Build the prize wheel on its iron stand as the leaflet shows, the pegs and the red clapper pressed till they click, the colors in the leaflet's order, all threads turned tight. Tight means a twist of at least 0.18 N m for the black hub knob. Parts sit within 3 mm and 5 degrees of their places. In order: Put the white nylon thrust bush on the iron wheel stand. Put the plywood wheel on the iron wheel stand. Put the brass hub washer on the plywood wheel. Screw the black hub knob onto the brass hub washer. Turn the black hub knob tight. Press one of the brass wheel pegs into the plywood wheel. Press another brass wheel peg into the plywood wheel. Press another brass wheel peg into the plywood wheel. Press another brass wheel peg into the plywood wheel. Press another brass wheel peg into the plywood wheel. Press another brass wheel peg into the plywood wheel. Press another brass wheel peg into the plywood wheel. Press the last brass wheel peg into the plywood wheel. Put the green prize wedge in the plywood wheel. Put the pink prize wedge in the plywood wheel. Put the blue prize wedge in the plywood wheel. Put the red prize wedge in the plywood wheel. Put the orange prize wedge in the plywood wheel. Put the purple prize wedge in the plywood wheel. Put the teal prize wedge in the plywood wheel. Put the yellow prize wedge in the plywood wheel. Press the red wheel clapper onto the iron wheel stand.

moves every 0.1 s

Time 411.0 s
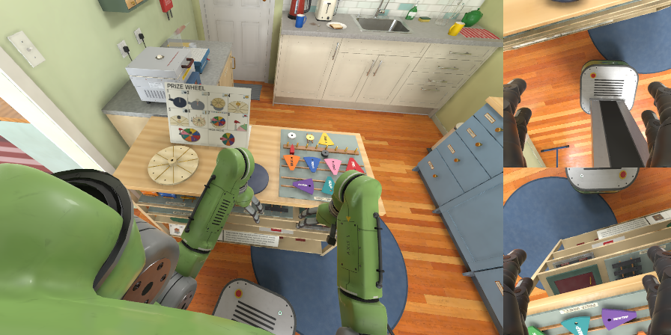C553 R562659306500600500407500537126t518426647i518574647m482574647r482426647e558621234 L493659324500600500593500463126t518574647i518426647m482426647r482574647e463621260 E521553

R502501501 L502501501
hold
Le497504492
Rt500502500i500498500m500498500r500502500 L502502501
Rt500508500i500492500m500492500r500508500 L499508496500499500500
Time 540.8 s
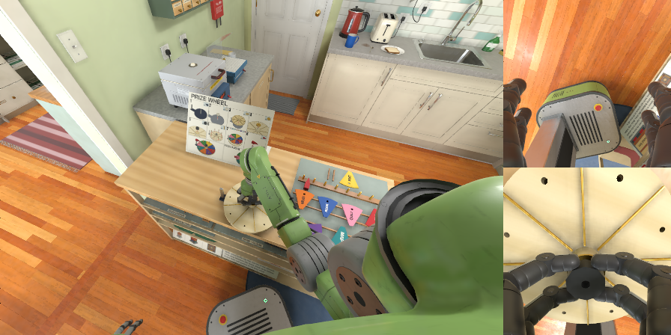C551 R507678346501600499600499507010t519486628i518512628m482512629r482485629e545621279 L398736231500600500496500600126t518574647i518426647m482426647r482574647e477650230 E480552

R500498501501517500500t499511493i500479485m500478485r500526483
R500499501501534500500t499513491i500476483m500476482r500528480
R501499501500548500500i500475481m500475481r500528479
R501498501500556500500t501513491i500476483m500475482r500527481e494504503
R501498501500557500500
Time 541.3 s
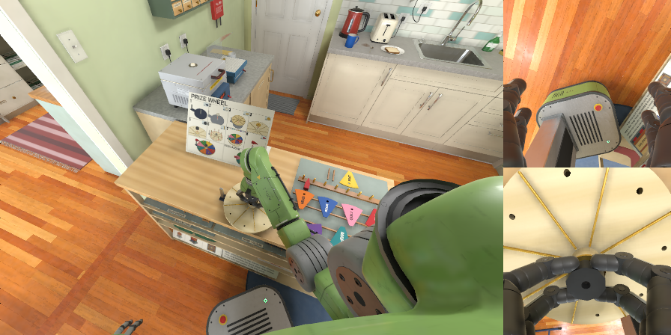C551 R507678346500600499589499454010t517485628i518511628m482512628r482486629e545624279 L398736231500600500496500600126t518574647i518426647m482426647r482574647e477650230 E480552

R501498501501557500500t501514490i500476482r500528480
R501498502501558500500
R501498502500558500500
R501498502500558500500
R501498502500557500500t499512491
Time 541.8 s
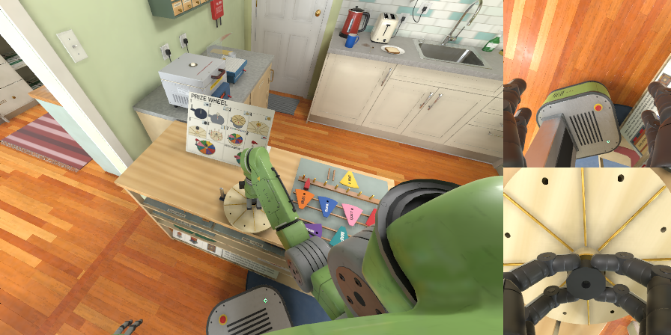C551 R507678346500600499507499400009t519487628i518512628m482512628r482486629e545629279 L398735231500600500496500600126t518574647i518426647m482426647r482574647e477650230 E480552

R501498502500557500500t499511492i500476483m500476483r500527481
R502498502500557500500e493502504
R502498502500558500500t500511492i500478485m500477484r500526483
R502498502501558500500
R502498502501558500500t500510493i500479486m500478485r500525484
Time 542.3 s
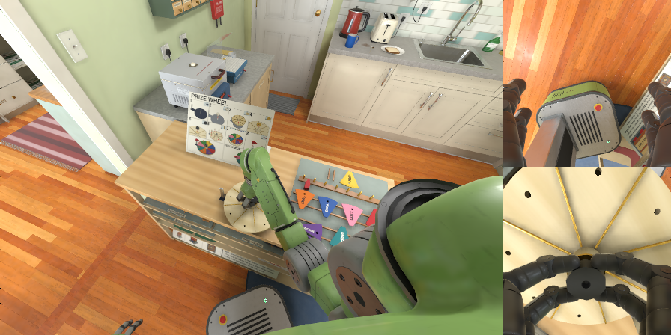C551 R507678346500600500413500451009t518486628i518511629m482512629r482486629e545633280 L399736231500600500496500600126t518574647i518426647m482426647r482574647e477650230 E480552

R502498502500557500500i500480486m500479486r500524484
R502498502500555500500t500509493i500480487
R503498502500543500500i500481487m500480486r500523485
R503498501500527500500
R503498501500514500500
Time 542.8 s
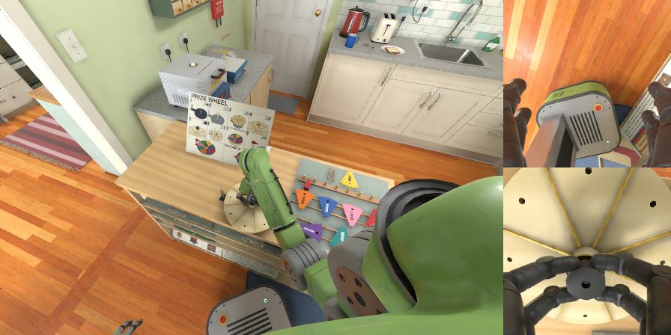C551 R507678346500600500404500530010t518486629i518511629m482512629r482486629e544637281 L399736231500600500496500600126t518574647i518426647m482426647r482574647e478650230 E480552

Rt501511492i500480486m500479485r500524483
hold
hold
R503498501500508500500
R503498501500516500500
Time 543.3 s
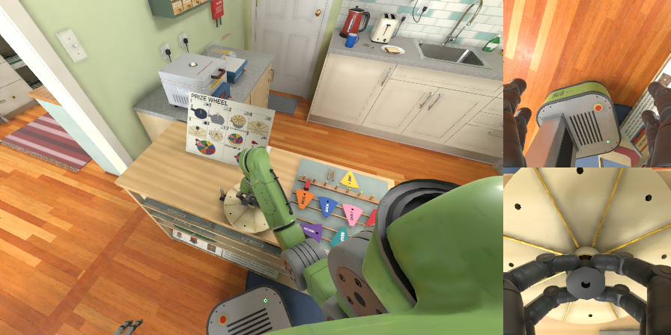C551 R507678346500600500407500537009t519486628i518511629m482512629r482486629e544637281 L399736230500600500496500600126t518574647i518426647m482426647r482574647e478650230 E480552

R503498501500523500500
R503498501501527501500t499510493i500480487m500479486r500524484
R503498501501526501500
R503498501500521500500
R503498501500513500500
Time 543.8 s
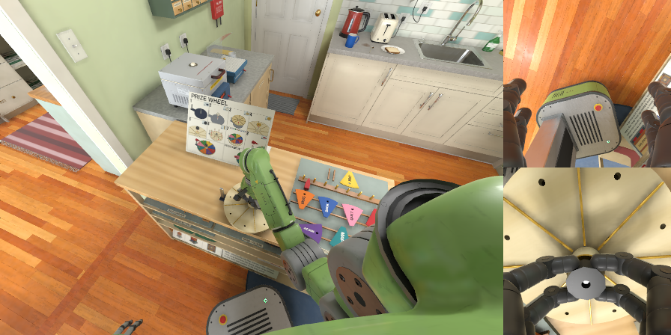C551 R506678346500600501427500569010t518486629i518511629m482513629r482486629e544639281 L399736230500600500496500600126t518574647i518426647m482426647r482574647e477650230 E480552

hold
hold
R503498500500506500500
R503498500500512500500t501512491m500478484r500524483
R503498501500514500500
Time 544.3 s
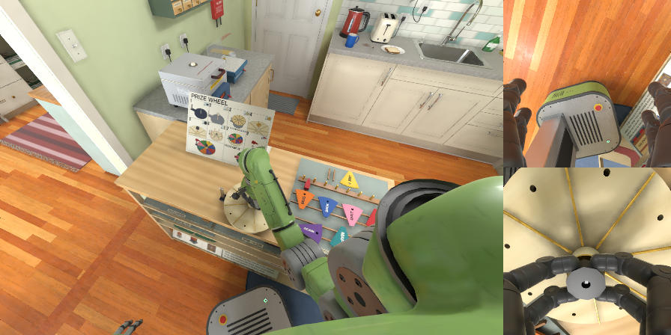C552 R507678346501600500437500578010t518486629i518511629m482513629r482486629e544640281 L399736230500600500496500600126t518574647i518426647m482426647r482574647e478650229 E480552

R503498500500514500500
R503498500500514500500e494494503
R502498500500514501500t500510493m500478485r500524484
R502498500500510501500
Ri500481488m500479486r500523485
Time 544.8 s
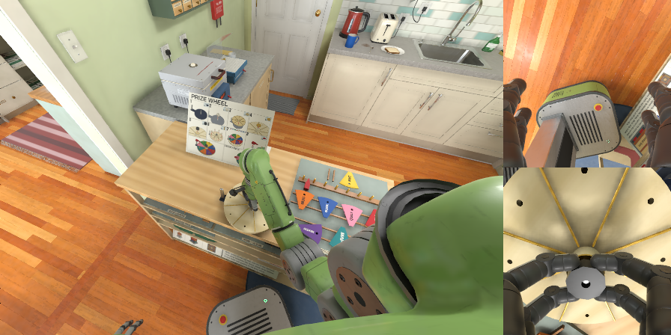C552 R506678346500600500454500589009t519486628i518511629m482512629r482486629e544640281 L399736230500600500496500600126t518574647i518426647m482426647r482574647e477650229 E480552

hold
Rt499510493
Rt499508495i500485491m500484490r500518489
Rt500503498i500494497m500494497r500507497
Rt500499500i500499500m500499500r500501500
R503499500i500501500m500501500r500499500
Rt500498499i500501499m500501499r500499499
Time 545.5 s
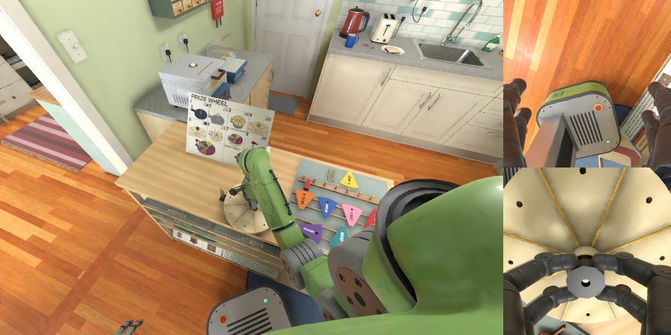C551 R506678346500600500455500589012t519484629i518512630m482514630r482485630e544640281 L399736230500600500496500600126t518574647i518426647m482426647r482574647e477650230 E480552

Rt500498499i500502499m500501499r500498499
Rt500494501i500507499m500506499r500495499
Rt500493501i500510500m500508500r500493500
Rt499495501i500511499m500508500r500492500
Rt499498501i500506501m500504501r500496501
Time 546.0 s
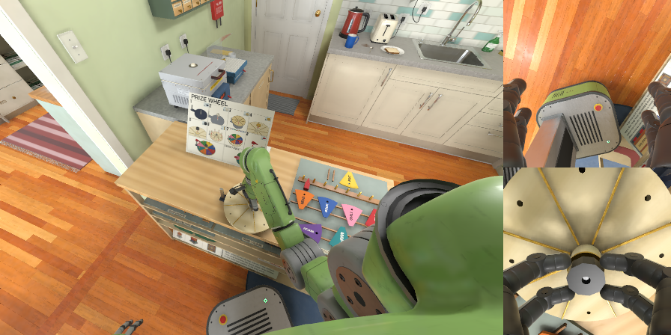C551 R507678346500600500456500590029t519477630i518522630m482522630r482478630e544640282 L398736231500600500496500600126t518574647i518426647m482426647r482574647e477650230 E480552

Ri500502501r500499501
Ri500499501
R501502500r500501500
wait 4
R501501500
R501500499
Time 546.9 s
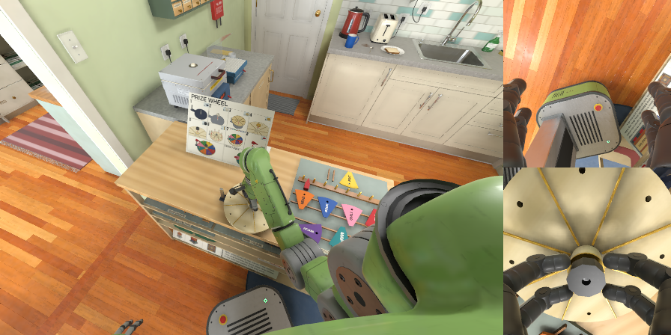C551 R506678346500600500456500590030t518477631i518523631m482523630r482477631e544640282 L398736231500600500496500600126t518574647i518426647m482426647r482574647e477650230 E480552

hold
hold
hold
R502493500e493488501 Le482505502
R502484501e493481502 Le482506502
R502480500e493479502 Le482506502
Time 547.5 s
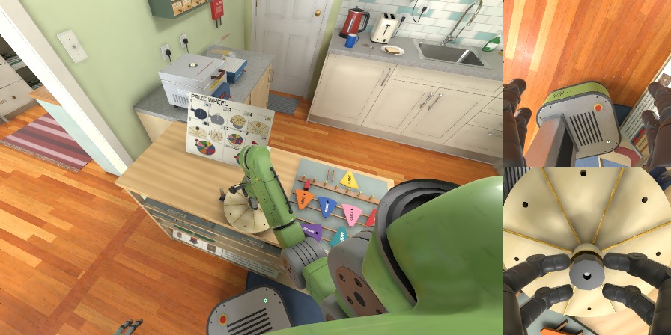C551 R506674346500600500456500590030t518477631i518523631m482523630r482477631e544636282 L398736231500600500496500600126t518574647i518426647m482426647r482574647e477650230 E480552

R501483500e493481502 Le483505502
R501490500
hold
hold
hold
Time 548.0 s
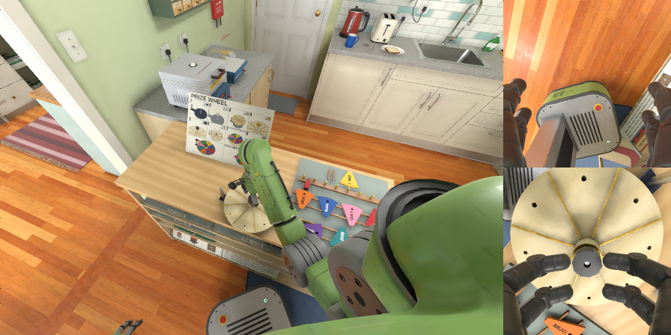C551 R506668346500600500456500590030t518477631i518523631m482523630r482477631e544632282 L398736231500600500496500600126t518574647i518426647m482426647r482574647e477650230 E480552

B500500497
B501500486
B503500471
B504500457
B505500445
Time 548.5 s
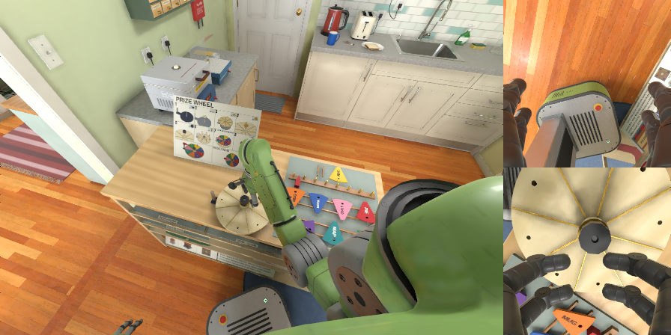C551 R506668346500600500456500590030t518477631i518523631m482523630r482477631e544632283 L398736231500600501496499600126t518574647i518426647m482426647r482574647e477650230 E480552

B506500435
B507500428
B507500425
B507500425
R502501500 B507500428
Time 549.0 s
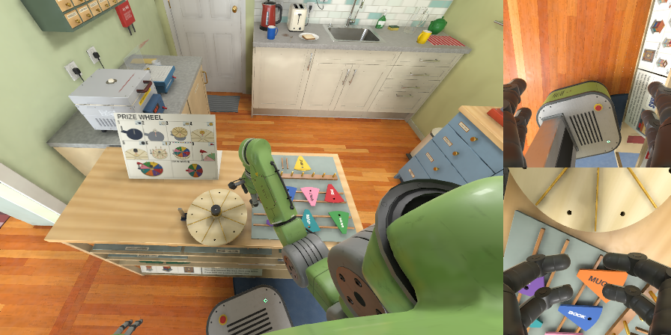C551 R506668346500600500456500590030t518477631i518523631m482523630r482477631e542632282 L398736231500600500496500600126t518574647i518426647m482426647r482574647e477650228 E480552

B506500436
B505500445
B504500457
B503500472
B501500487
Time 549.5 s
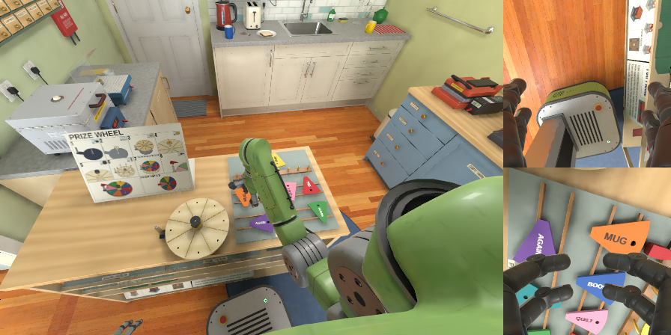C552 R506668346500600500456500590030t518477631i518523631m482523630r482477631e543632282 L398736230500600500496500600126t518574647i518426647m482426647r482574647e477650229 E480552

hold
hold
hold
hold
R502502501
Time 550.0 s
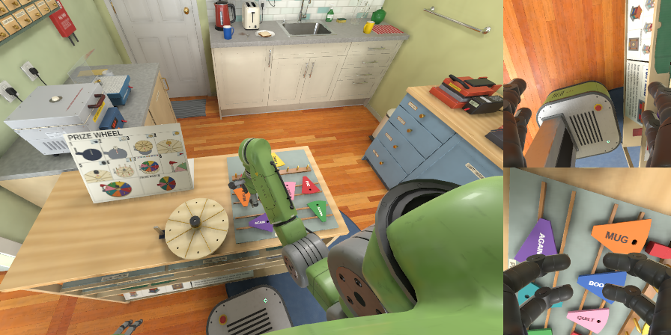C551 R506668346500600500456500590030t518477631i518523631m482523630r482477631e544632282 L398736231500600500496500600126t518574647i518426647m482426647r482574647e477650230 E480552

hold
hold
hold
R499501505500491500500t500505500i500495500m500495500r500505500 L501499499
R495501512500480500500e488488511 Le480504502
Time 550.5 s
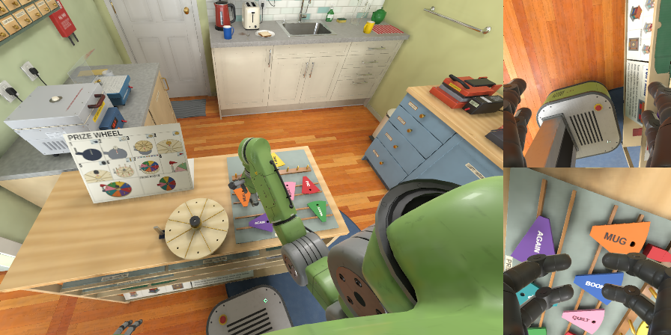C551 R506668348500600500448500586026t518479631i518521631m482522631r482479631e543631283 L398735231500600500496500600126t518574647i518426647m482426647r482574647e477650230 E480552

R490501522500467500500i500495500m500495500r500505500e484485520
R486501529500457500500t500503500i500497500m500497500r500503500e480484526 L502501501
R483501534500451500500t500502498i500494497m500494497r500506497e477482530
R482501536501449501500t500499500i500499500m500499500r500501500e476480531 Le481502502
R482501537501449501500t500501499i500495498m500495498r500505498
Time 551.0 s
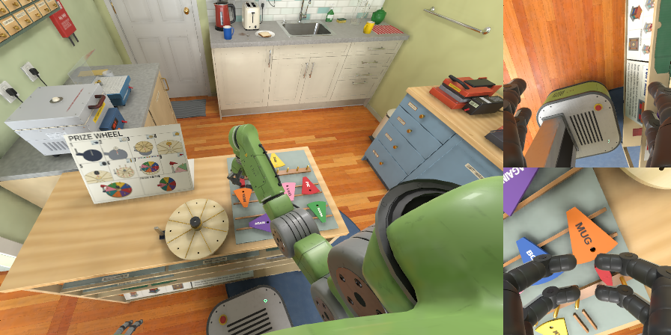C551 R497669363500600499402500522017t518482630i518515629m482516629r482485629e537624296 L398736230500600500496500600126t518574647i518426647m482426647r482574647e477650230 E480552

R482501537501450501500t500506498i500490496m500490496r500510496
R481502537501451501500t500501501i500502501m500501501r500498501
R482505536501455500500t500499501
R483511534501468500500i500507503
R485517531501482501500
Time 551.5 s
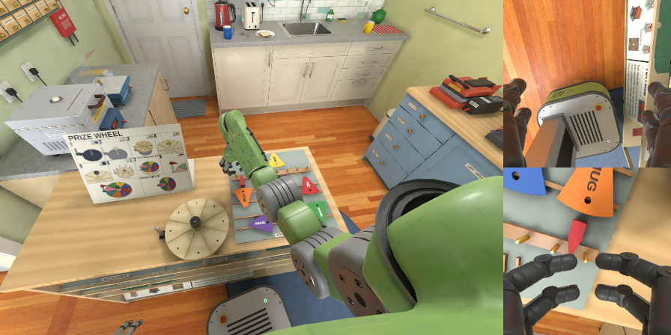C551 R487672382501600499413500451017t518483630i518516630m482516630r482484630e528614314 L399736230500600500496500600126t518574647i518426647m482426647r482574647e477650230 E480552

R490521521501493501500
R496520510502498501500
R500513502
R502505500
hold
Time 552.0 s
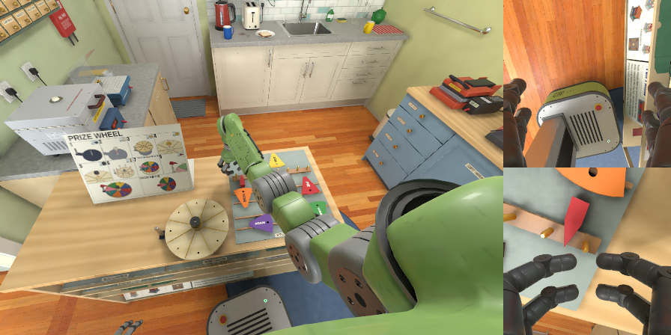C552 R485679386500600500415500447018t518483630i518517630m482516630r482483630e525614319 L399736230500600500496500600126t518574647i518426647m482426647r482574647e477650230 E480552

hold
R503510500 L501501501
R503517500
R503519500
R502515500
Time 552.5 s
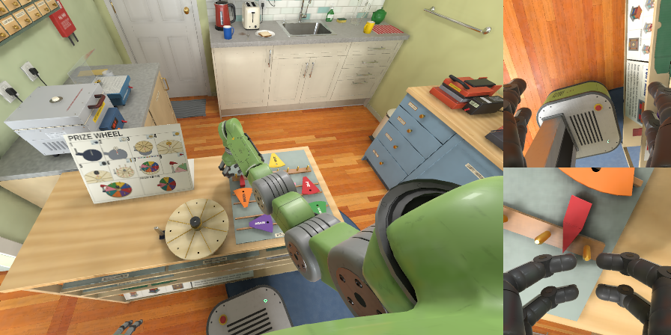C552 R485685387500600500415500448018t518483630i518517630m482516630r482483630e525615319 L398736230500600500496500600126t518574647i518426647m482426647r482574647e477650229 E480552

R502512500
R502509499
R502506499
hold
hold
Rt500504500i500498500m500498500r500502500
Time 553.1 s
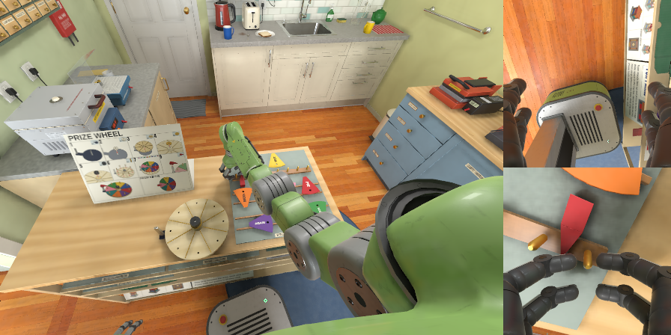C551 R485688387500600500415500448018t518483630i518517630m482516630r482483630e525616320 L398736230500600500496500600126t518574647i518426647m482426647r482574647e477650230 E480552

Rt500506500i500495500m500495500r500505500
hold
Rt500504500i500495500m500495500r500505500
Rt500503500i500495500m500495500r500505500
Rt500503500i500495500m500495500r500505500
